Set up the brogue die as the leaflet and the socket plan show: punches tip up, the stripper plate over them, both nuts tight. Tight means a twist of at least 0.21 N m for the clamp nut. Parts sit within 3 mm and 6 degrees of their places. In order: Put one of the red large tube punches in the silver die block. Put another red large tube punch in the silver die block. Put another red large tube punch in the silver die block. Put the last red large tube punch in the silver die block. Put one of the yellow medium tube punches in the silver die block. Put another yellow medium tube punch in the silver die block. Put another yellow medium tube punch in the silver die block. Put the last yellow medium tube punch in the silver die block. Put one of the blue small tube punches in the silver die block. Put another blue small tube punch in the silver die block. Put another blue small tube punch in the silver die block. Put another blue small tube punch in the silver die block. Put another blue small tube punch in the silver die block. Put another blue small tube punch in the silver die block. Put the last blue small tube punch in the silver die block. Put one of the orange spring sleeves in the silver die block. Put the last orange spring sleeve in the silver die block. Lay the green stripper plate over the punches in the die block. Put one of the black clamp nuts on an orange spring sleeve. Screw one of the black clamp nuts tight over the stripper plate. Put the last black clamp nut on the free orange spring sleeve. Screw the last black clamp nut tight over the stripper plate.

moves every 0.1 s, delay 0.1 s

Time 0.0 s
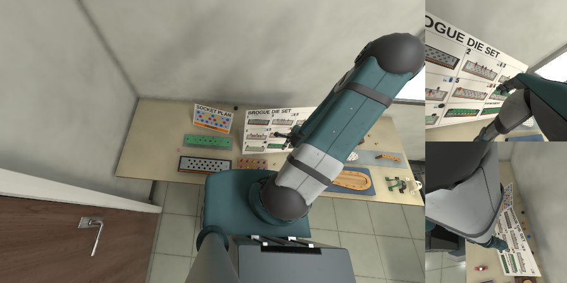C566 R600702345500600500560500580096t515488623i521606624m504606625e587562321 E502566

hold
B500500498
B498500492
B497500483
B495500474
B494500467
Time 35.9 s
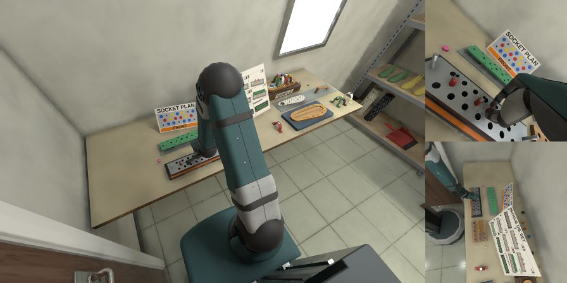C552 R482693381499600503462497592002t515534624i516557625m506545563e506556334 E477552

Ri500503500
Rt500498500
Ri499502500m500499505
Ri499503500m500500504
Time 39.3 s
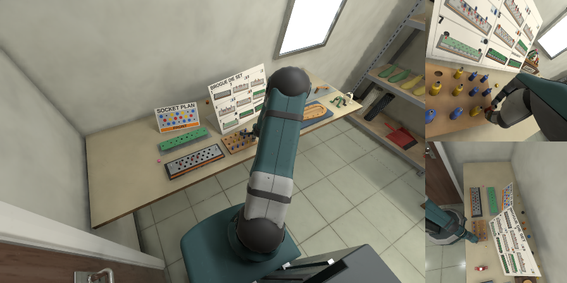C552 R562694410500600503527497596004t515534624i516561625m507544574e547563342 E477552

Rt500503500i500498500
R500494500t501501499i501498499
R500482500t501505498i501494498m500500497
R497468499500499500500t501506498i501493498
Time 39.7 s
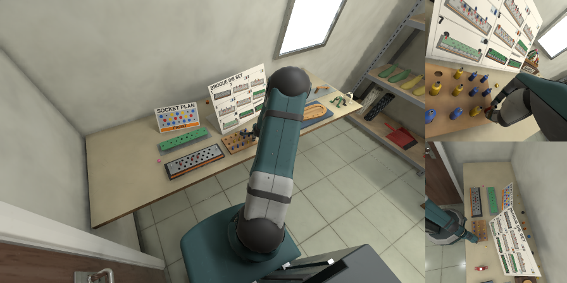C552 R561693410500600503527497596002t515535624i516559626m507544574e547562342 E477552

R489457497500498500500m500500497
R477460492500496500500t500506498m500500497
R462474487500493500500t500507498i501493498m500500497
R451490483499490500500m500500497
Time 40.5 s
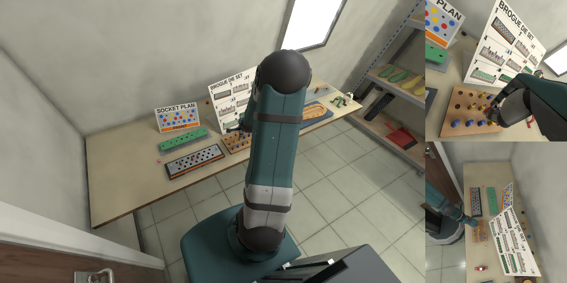C552 R540675402500600503511497599001t515535624i516558625m507544568e534547328 E477552

R443500481500487501500m500500497
R443501481500487501500
R443501481499487501500
R448508482499487501500m500501498
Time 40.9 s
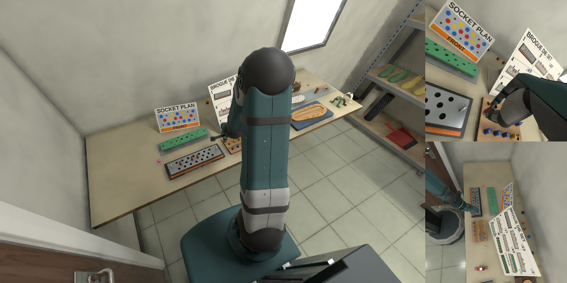C552 R518675394500600503493497600001t515535624i516558625m507544564e525545325 E477552

R457520485500490501500
R470528490500493501500
R483528495
R493521498
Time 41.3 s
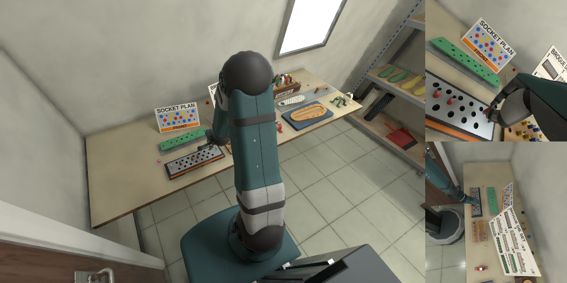C552 R500681388499600503477497597001t515535624i516558625m507545562e517548329 E477552

R497511499500499500500
hold
hold
hold
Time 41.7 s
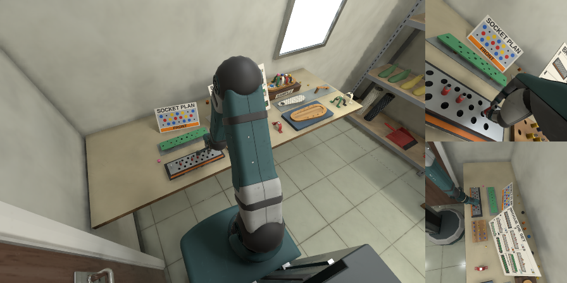C552 R497688387499600502475498597001t515535624i516558625m507545562e515552333 E477552

hold
R501501500
R501503500
R501505501
R500506501
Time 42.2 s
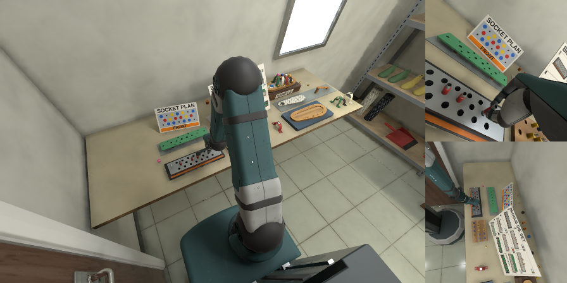C552 R497688387499600502475498597001t515535624i516558625m507545562e515552333 E477552

R500506500
R500506499
R500506499
R500506500
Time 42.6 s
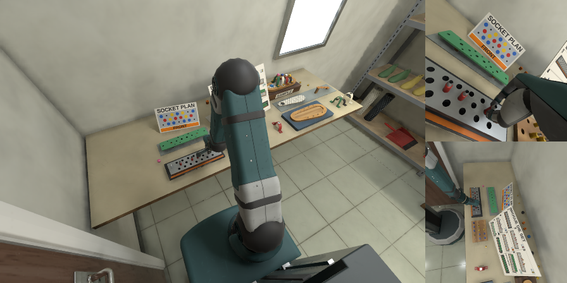C552 R497691387499600502475498597001t515535624i516558625m507545562e514554335 E477552

R500504500
hold
hold
Rt501506499
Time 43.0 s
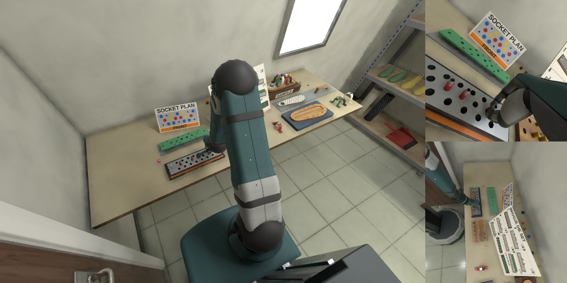C552 R497692387499600502475498597001t515535624i516558625m507545562e514556336 E477552

Ri501494498
Rt500502499i500498499
Rt500499500i500501500
Rt500497500i500503500
Rt500497500i500504500
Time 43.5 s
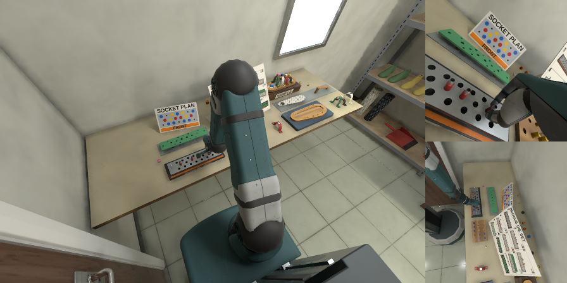C552 R497692387499600502475498597003t515534624i516558625m507545562e514556336 E477552

hold
Ri499503500m500499503
Rt500499500m500499504
R500499500t500499500m499499508
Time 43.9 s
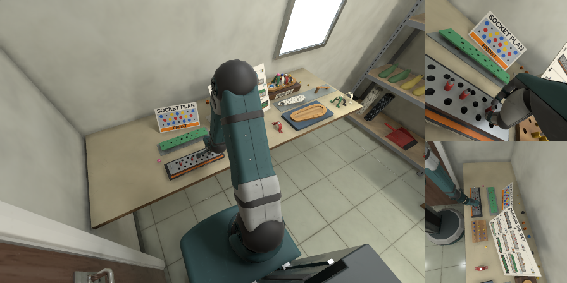C552 R497693387499600502475498597007t515531624i516562625m507545563e514556336 E477552

R500490500i500501500m499500505
R501478501500501500500m500500503
R510471506500503500500m500500502
R523471512500506500500m500500502
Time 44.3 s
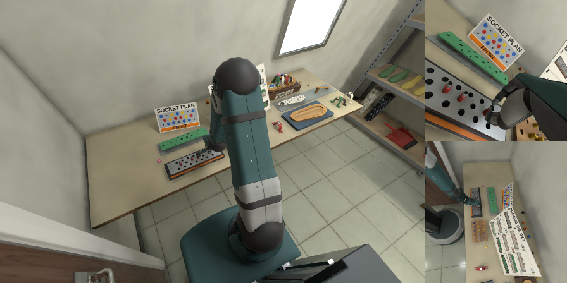C552 R497688387499600502475497597008t515531624i515564625m506544569e515553333 E477552

R535481519500509500500m500500502
R543492524500511500500m500500502
R547499526500512500500m500500502
R549500527500512500500m500500502
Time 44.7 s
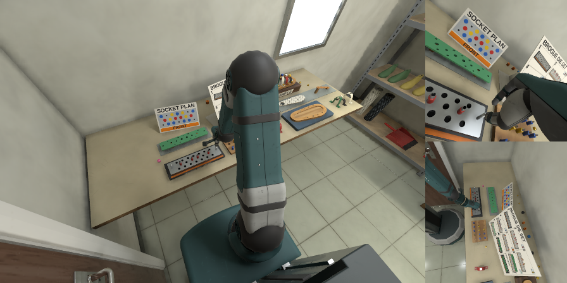C552 R509680394499600503486497599008t515531624i515564625m506543572e522548330 E477552

R549501526500511500500m500500502
R548504525500510499500
R537516519500508499500
R523530511
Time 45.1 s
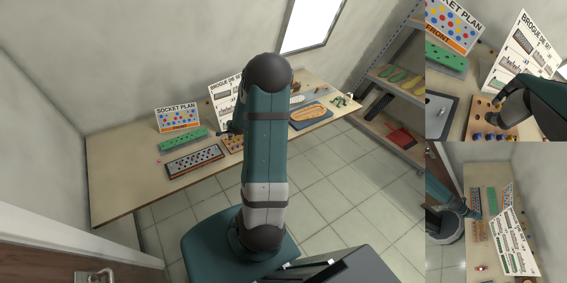C552 R528681405500600502502498600008t515531624i515564625m506543574e530551334 E477552

R511533505501502500500
R505527502
R502515500
hold
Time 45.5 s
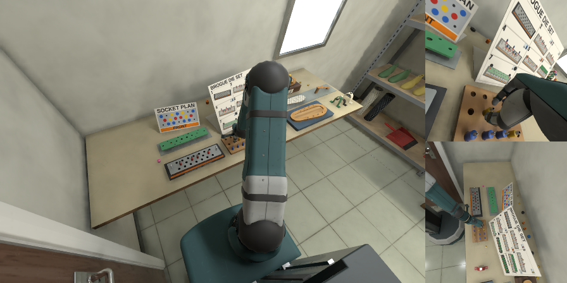C552 R534692408500600502507498600008t515531624i515564625m506543574e534560342 E477552

hold
hold
Rt500504500i500496500
hold
Ri500495500
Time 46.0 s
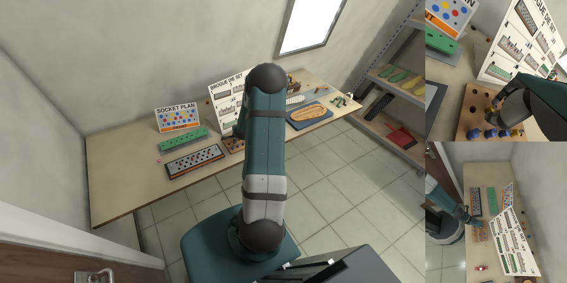C552 R534694408500600503507497600008t515531624i515564625m506543574e534561343 E477552

Rt500503500i501495500
Ri501495500
Rt500499500i500499500
Rt500503499i500496498m500500499
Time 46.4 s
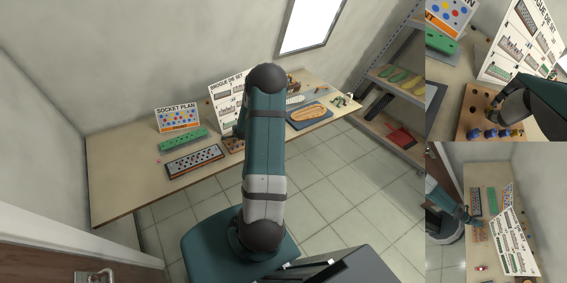C552 R534694408500600503507497600002t515534624i516559626m506543574e534561343 E477552

Rt501507498i501493497m500500497
R500496500
R500484500t501508498m500500497
R498470499m500500497
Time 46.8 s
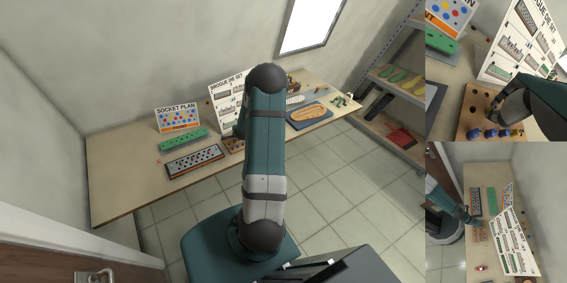C552 R534694408500600503507497600001t515534624i516557625m507543572e534561343 E477552

R493459496500498500500m500500497
R484459491500496500500m500500497
R470472483499493500500
R459486478499491500500m500500497
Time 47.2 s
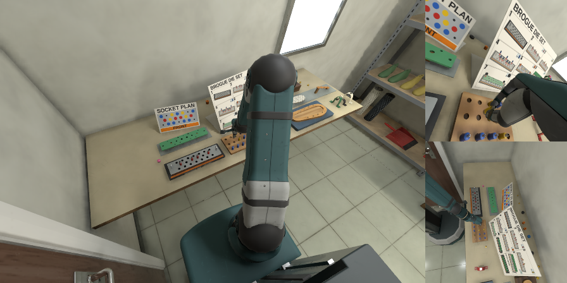C552 R531679406500600503504497600001t515535624i516557625m507544568e532550333 E477552

R452495476500489500500
R451499475500488500500m500500497
R450500474500488500500
R450500474500488501500
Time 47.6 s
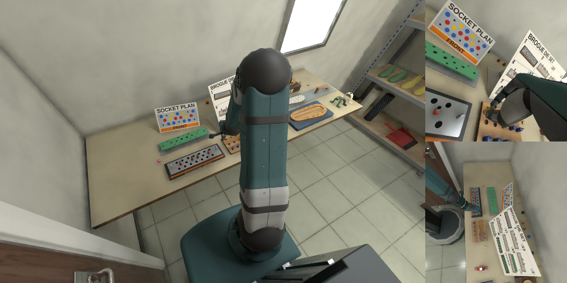C552 R516675398500600503492497600001t515535624i516557625m507544566e524545326 E477552

R449500474500487501500m500501498
R449500474499487500500
R449500474499487500500
R449501474500487501500
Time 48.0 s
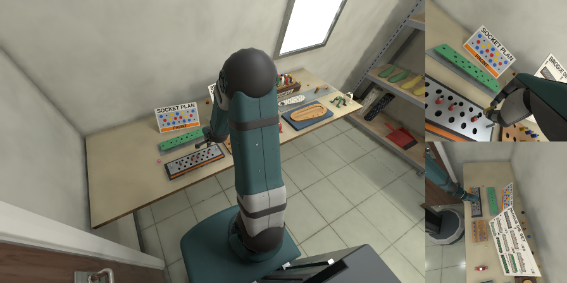C552 R494675386500600503472497596001t515535624i516558625m507545563e516544322 E477552

R449502474500486501500
R452508476500487501500
R462520480499490501500
R474528486499494501500
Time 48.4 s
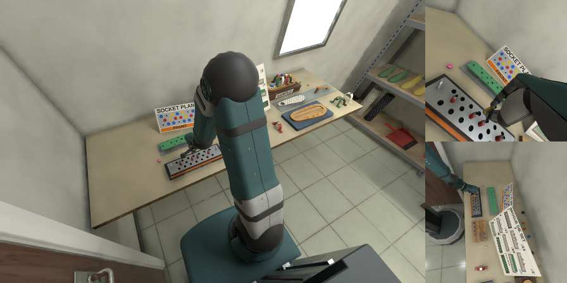C552 R475676377499600503454497589001t515535624i516558625m507545563e508544320 E477552

R486528493
R494521497500499500500
R498511499
hold
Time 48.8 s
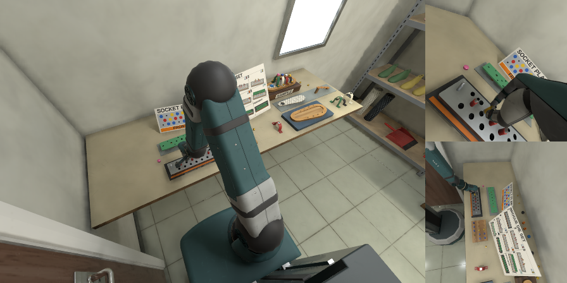C552 R468687373499600502449498586001t515535624i516558625m507545563e501551326 E477552

hold
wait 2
R500500500
R500502500
R501504500
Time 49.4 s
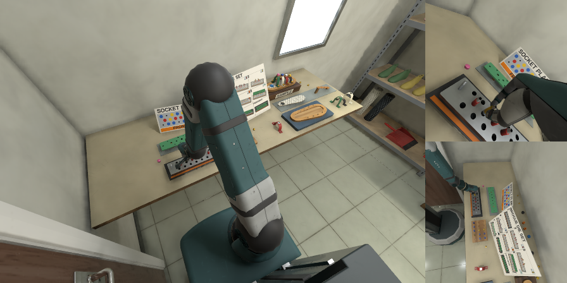C552 R468688373499600502449498586001t515535624i516558625m507545563e500552326 E477552

R501505501
R500506500
R500499500
hold
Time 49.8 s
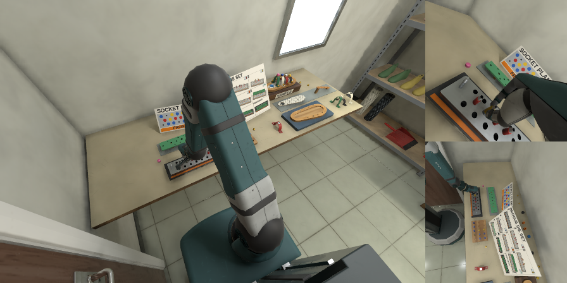C552 R468690373499600502449498586001t515535624i516558625m507545563e499553328 E477552

hold
hold
R500500500
hold
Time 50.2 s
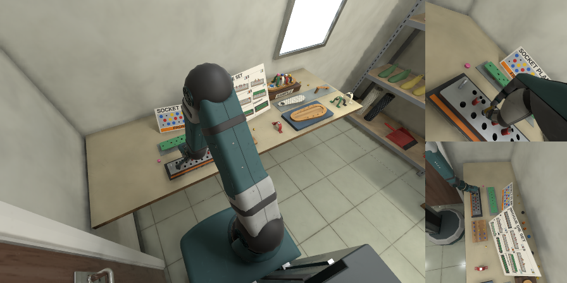C552 R468689373499600502449498586001t515535624i516558625m507545563e500553327 E477552

hold
R500498500
R500497500
hold
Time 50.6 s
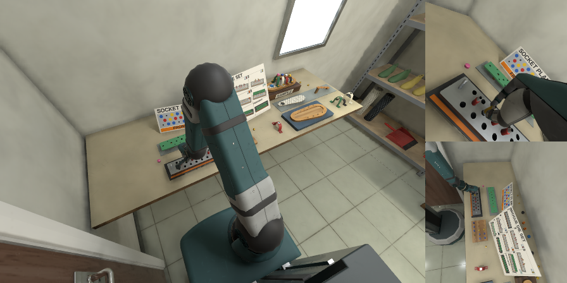C552 R468688373499600502449498586001t515535624i516558625m507545563e500552327 E477552

hold
R500499500
R500500500t502507498i501495499
R500501500
R499503500
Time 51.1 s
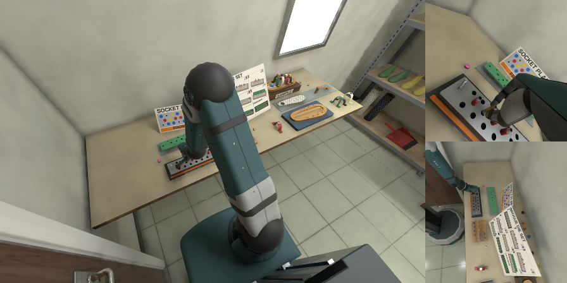C552 R468688373499600502449498586001t515535624i516558625m507545563e500552327 E477552

R499505500t501507498i500493498
R500506500
R500506500
R500506500
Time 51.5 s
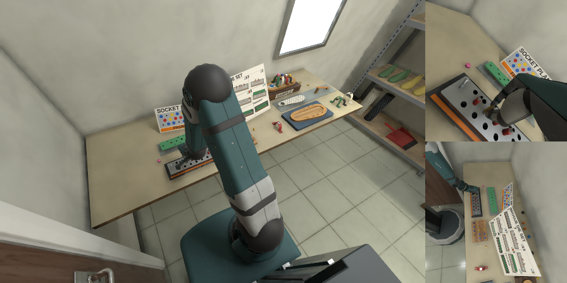C552 R468690373499600502449498586001t516536624i516558626m507545563e499553328 E477552

R500506500
R500505500
R500503500
hold
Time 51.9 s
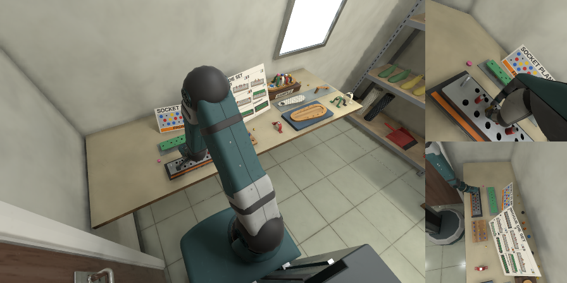C552 R468692373499600502449498586001t516536624i516558626m507545563e498555330 E477552

hold
Rt500504499i500496499
Rt501500500i500499500
Rt500498500i500502500
Rt500496500i499504500
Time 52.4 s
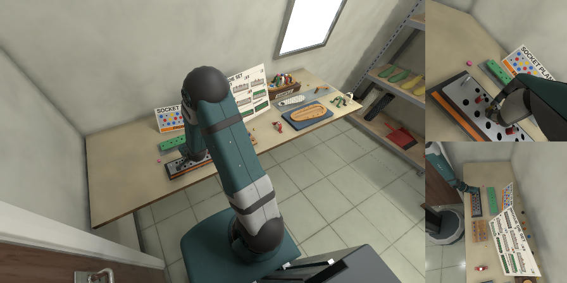C552 R468692373499600502449498586001t516536624i516559626m507545563e498555330 E477552

Rt500496500
Ri500504500m500500501
Rm500500502
Rt499499500m500499507
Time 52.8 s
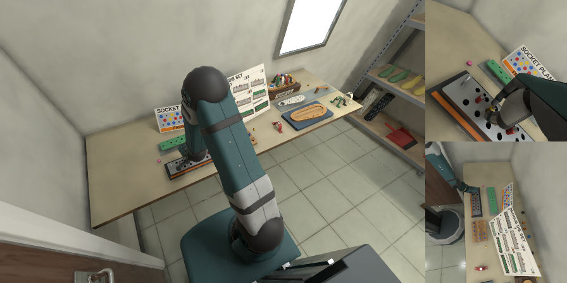C552 R468693373499600502449498586008t516531624i515563626m507545563e498556330 E477552

R500493500m500499505
R500480500m500498505
R508471504500502500500m500498504
R523470512500506500500
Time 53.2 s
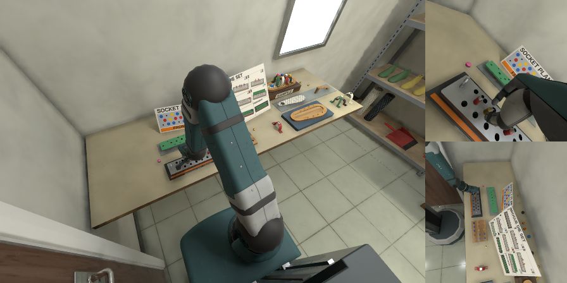C552 R468691373499600502449498586009t515530624i516564626m507544568e500553327 E477552

R537478520500510500500m499500502
R546490525500513500500m499501502
R550498527500514500500
R552500528500514500500
